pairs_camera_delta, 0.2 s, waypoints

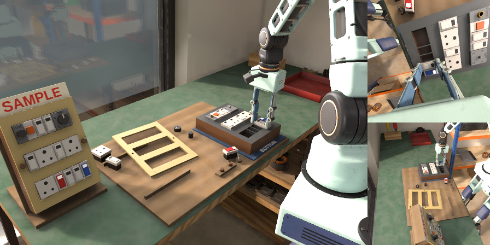R 266 -10 1110, -1 87 49, -71 -35 61, 43. Base. Camera 611, 2 -87 -49

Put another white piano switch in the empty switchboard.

position x=+1 y=-1 z=+0 grip=+11 | base forward=+0 left=+0 turn_left=+0.0
